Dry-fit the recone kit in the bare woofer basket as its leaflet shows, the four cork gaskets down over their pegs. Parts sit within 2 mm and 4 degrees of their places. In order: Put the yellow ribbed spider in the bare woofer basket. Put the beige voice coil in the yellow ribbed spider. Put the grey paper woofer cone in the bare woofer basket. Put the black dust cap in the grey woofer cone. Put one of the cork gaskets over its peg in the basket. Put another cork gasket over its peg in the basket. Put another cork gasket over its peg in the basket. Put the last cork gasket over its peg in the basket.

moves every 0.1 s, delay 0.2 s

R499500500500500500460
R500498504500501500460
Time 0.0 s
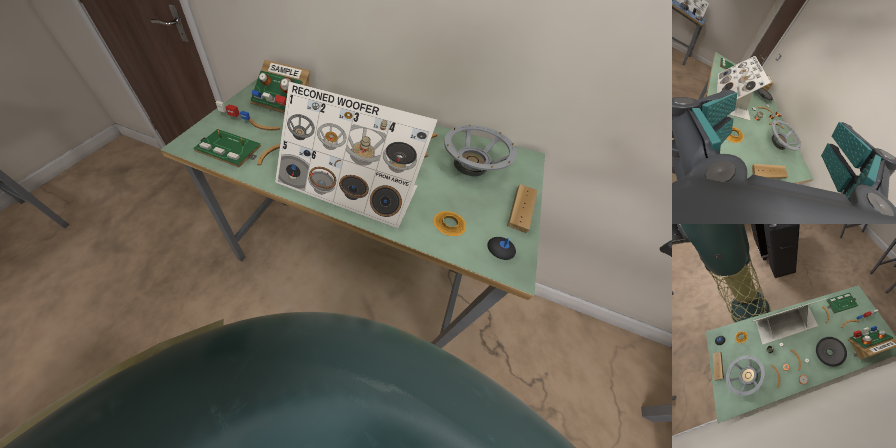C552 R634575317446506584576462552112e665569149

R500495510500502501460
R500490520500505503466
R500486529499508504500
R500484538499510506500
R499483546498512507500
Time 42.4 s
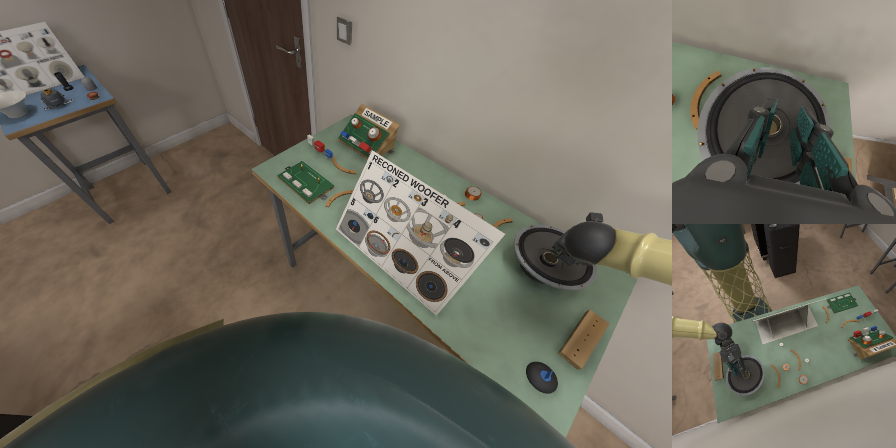C552 R659658350551577539561500421028e675550237

R481500453498496502500
R481504453498496502500
R481506453498496502500
R481506453497497502500
R481506453497497502500
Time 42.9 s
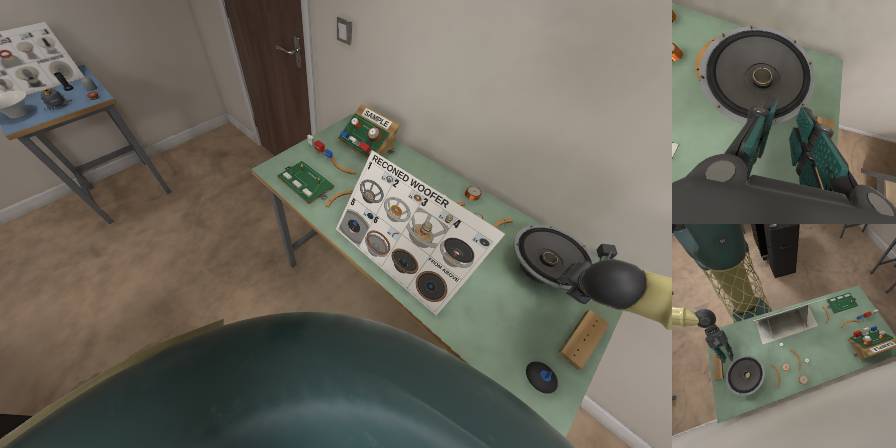C552 R649658325545580541568500426028e678551214

R480507453498496502500
R481508453498496502500
R482509454497496502500
R482510457497496502500
R485512464498497502500
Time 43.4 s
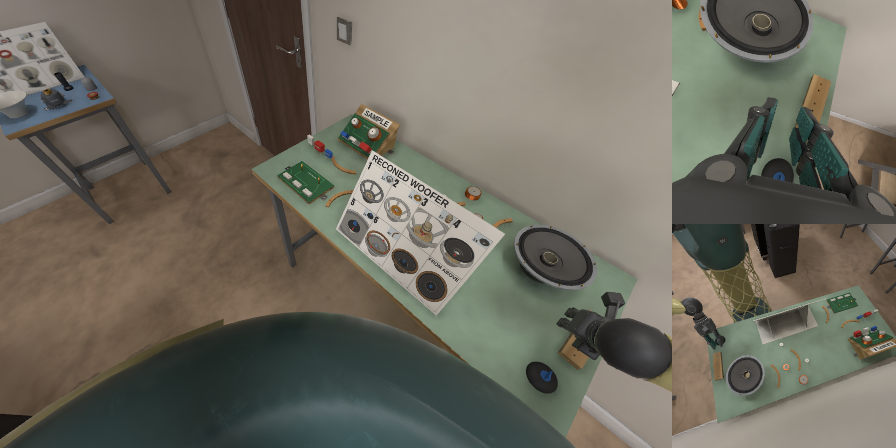C552 R639662299539583541573500431028e678557190

R488513471498497502500
R491514481
R494515489
R498513496
R499510499
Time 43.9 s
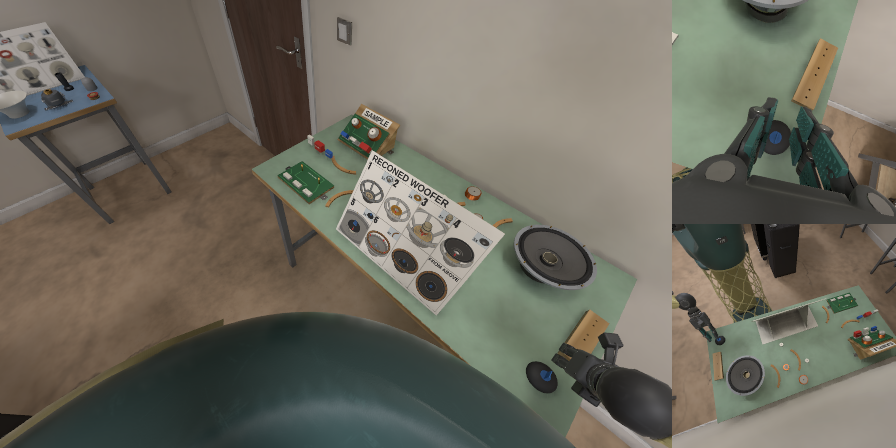C552 R633669285535585540576500435028e676563178

R499506500500499500500
R499504500
hold
hold
hold
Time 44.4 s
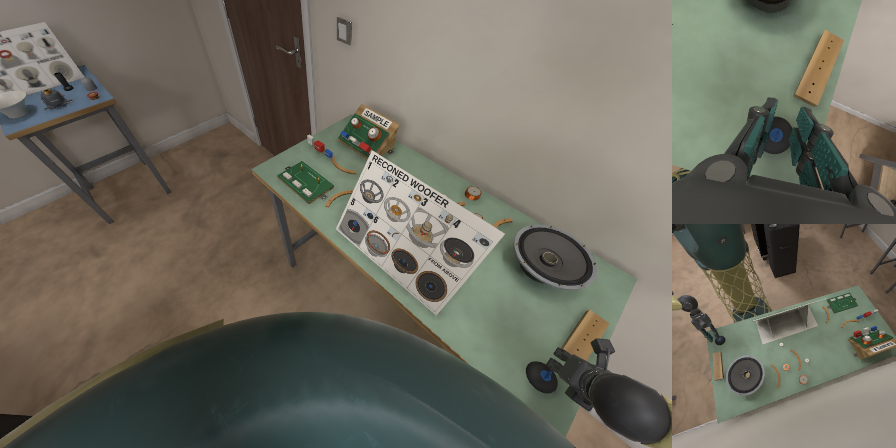C552 R633673285535585541576500435028e676564179

hold
R500505500500503500500
R500512499500506500500
R500519500500506500500
R500523500500504500500
R499518499
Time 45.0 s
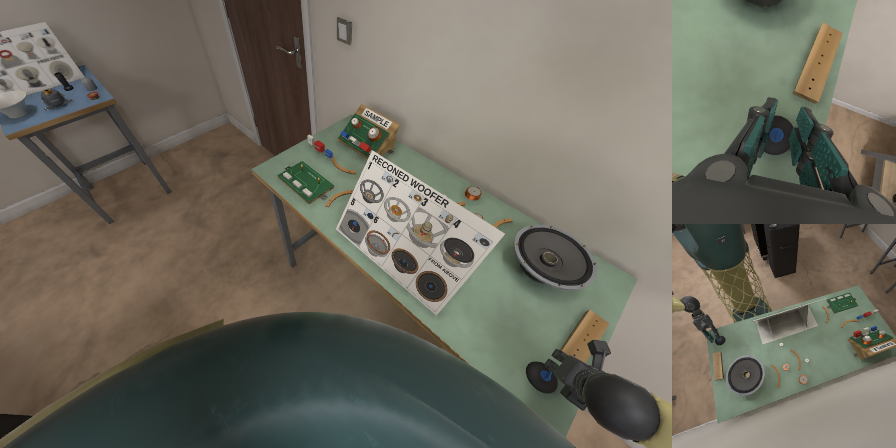C552 R633678284537585538572500430028e677565185

R499510499500501500500
hold
hold
hold
hold
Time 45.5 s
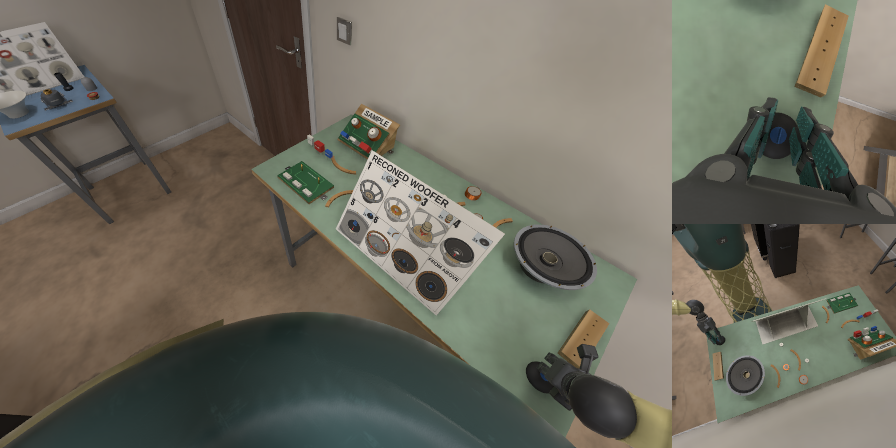C552 R633683284538585537570500429028e678567190

R499500500500500500472
hold
hold
hold
hold
hold
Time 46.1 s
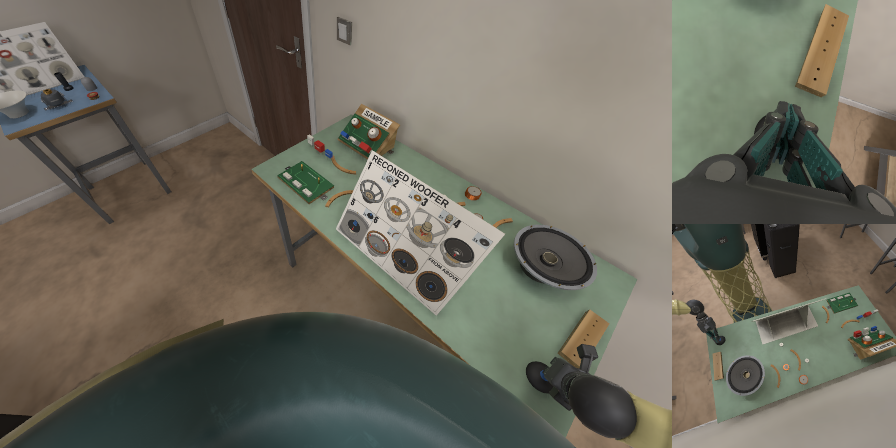C552 R633683284538585537570500429001e678567190

R500498501
R500493501500501500500
R500485501500503500500
R502476504500507500500
R504469509500512500500
R506469516499515500500e502487520
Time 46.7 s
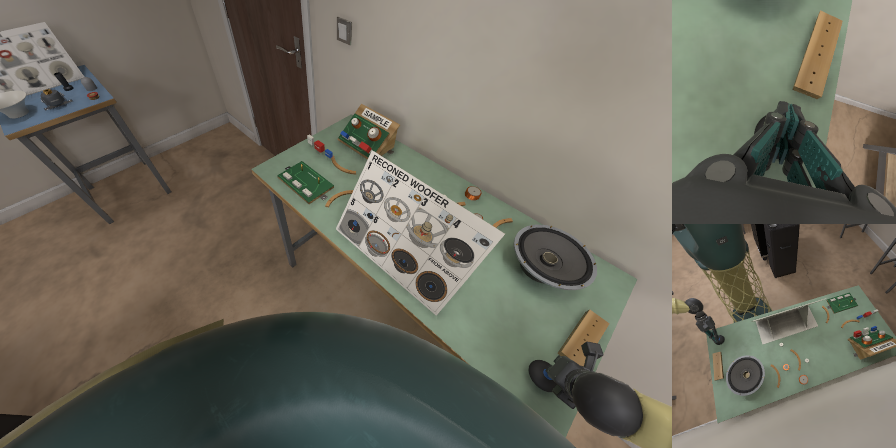C552 R633677285540585536566501425001e678565188

R509471524499518499500e504486533
R512475529499519499500
R513479531499519499500
R513482532500519500500
R513485532500518500500
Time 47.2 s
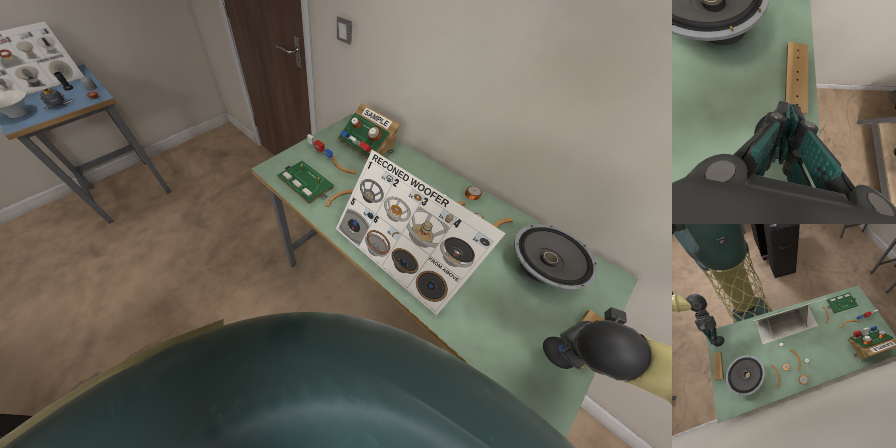C552 R639662297549585520539500408001e679557205

R513487533500518499500
R513488534500519499500
R513489534500519500500
R513489534500518500500
R513490532500518499500
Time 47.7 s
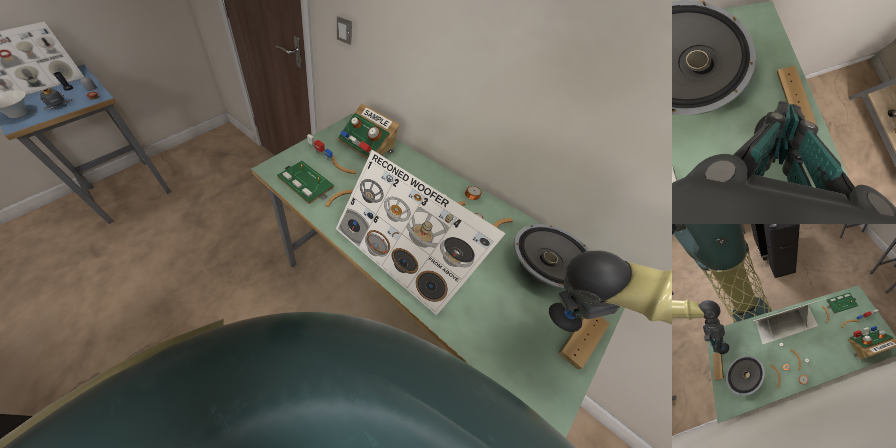C552 R647655315553585502504500400001e677551227

R513491532500518499500
R513491533500518500500e493502532
R513491532500519500500
R512493531501519499500
R512494531501518499500
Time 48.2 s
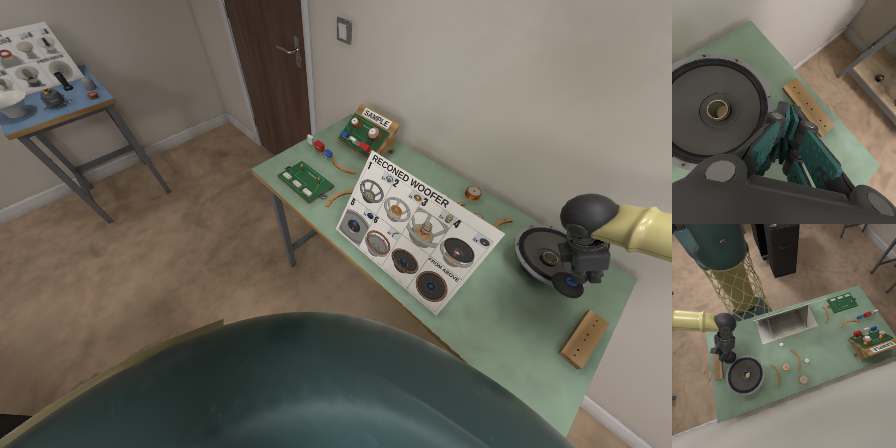C552 R654651333550585483469499405001e673552245

R512496531500518499500
R512499531500518500500
R511504529500516500500
R510509525501514499500
R508515520501512499500
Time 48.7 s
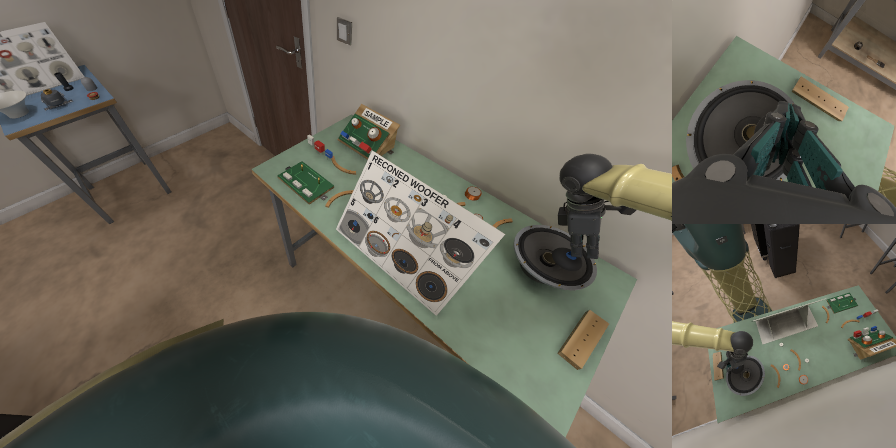C552 R661650350541585466438499421001e667554263

R505519515501510500500
R503522509500506499500
R502521504
R500516501501500500500e500513502
R499511500
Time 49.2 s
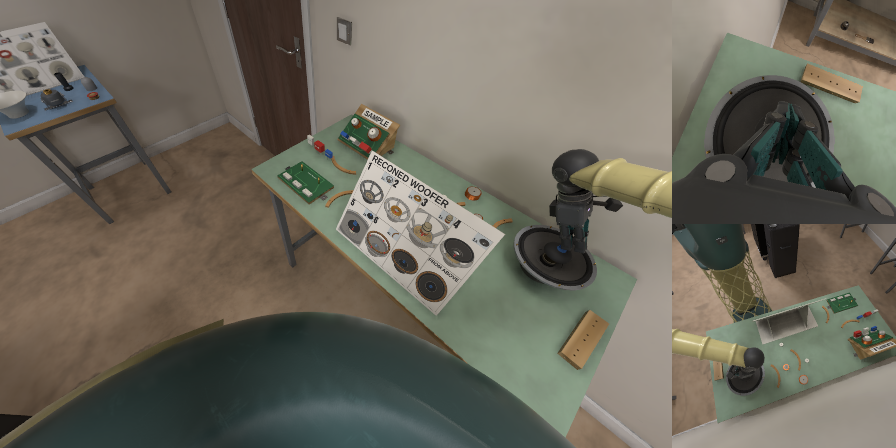C552 R664660357536584460427500432001e663562273

R499507499
R499503500
R499501501
hold
hold
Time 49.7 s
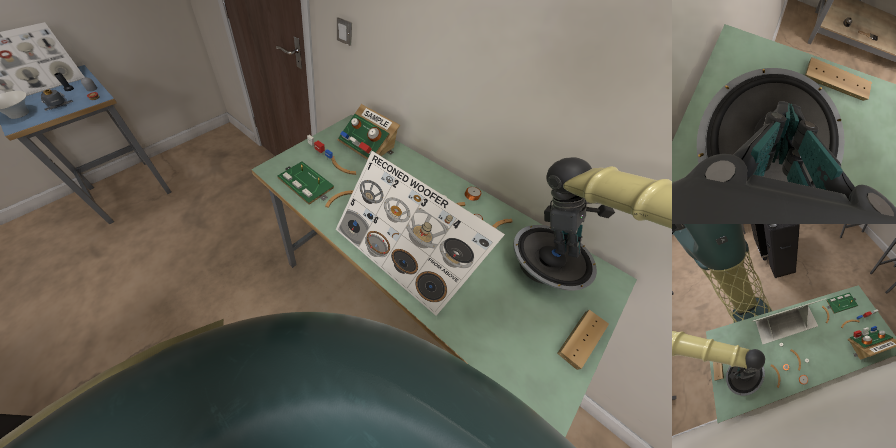C552 R664664357536585461427500432001e663565272

hold
R500501499
R500503499
R499504500
R499505500
R499505500
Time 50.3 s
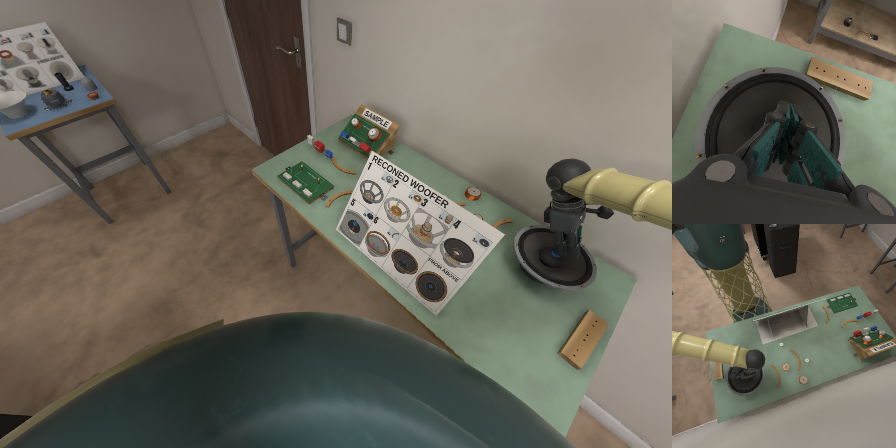C552 R664665357536585461427500432001e663566273

R500505500
R500505500
R499505500
R499505500
R500505500
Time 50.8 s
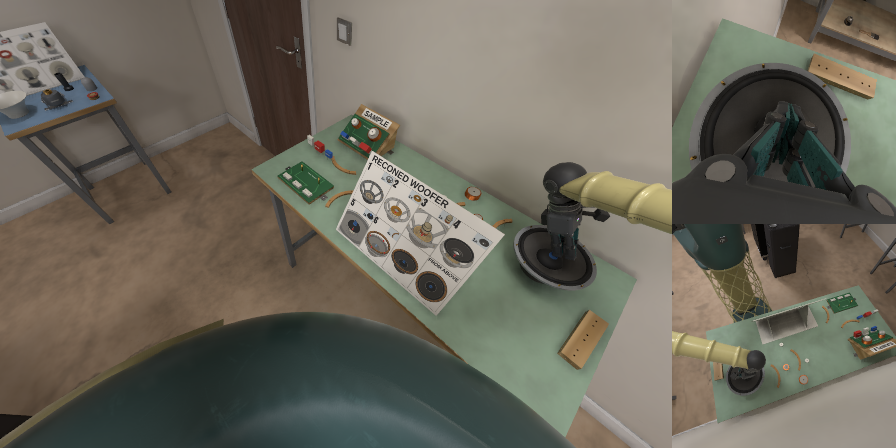C552 R664668357536585461427500432001e662567273

R499499500
R500499500
hold
hold
hold
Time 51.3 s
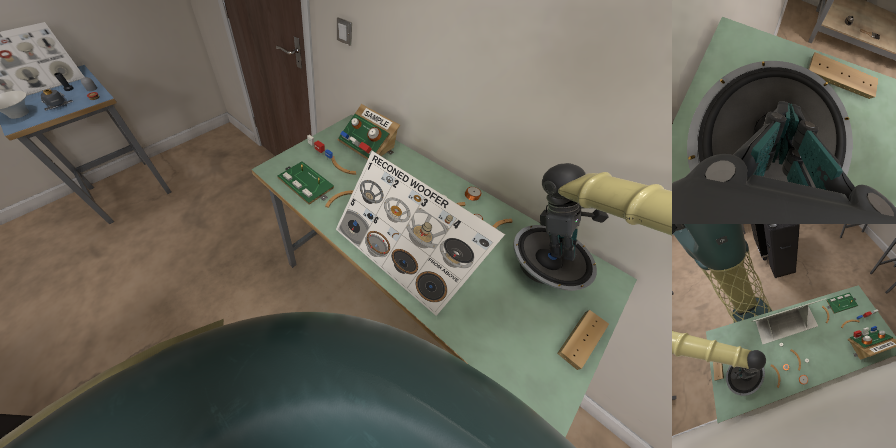C552 R664668357536585461427500432001e662567273

R499500500
R500500500500500500518
hold
hold
R499499500
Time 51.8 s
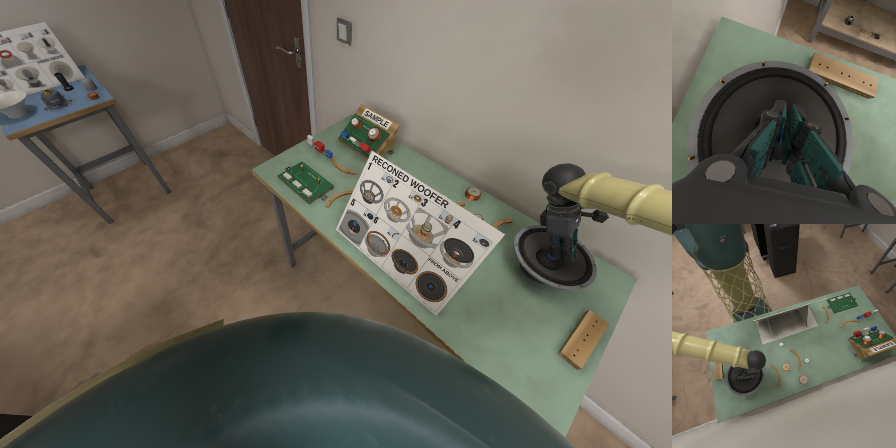C552 R664668357536585461427500432024e662567273

hold
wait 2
R500493500
R500486500
R499483501500497500500
R498485503499493500500
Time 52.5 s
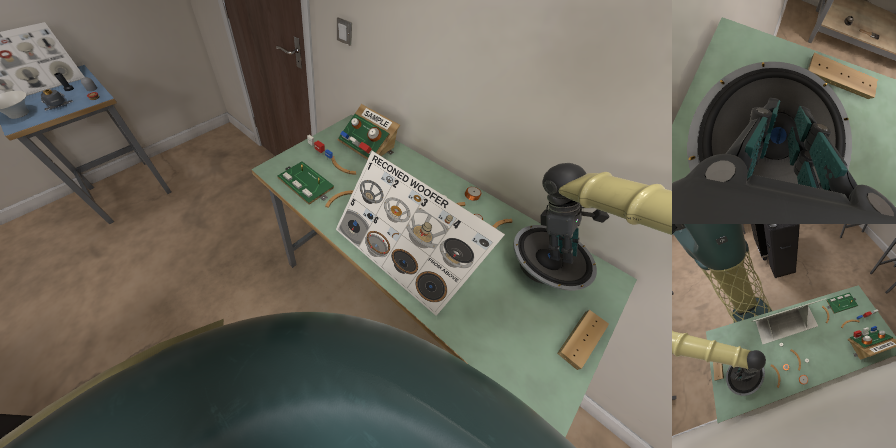C552 R664666357536585461427500432024e663565273

R497485505499488499500
R496484507499484499500
R496485509500482499500
R495486510500482500508
R493489511499481500500
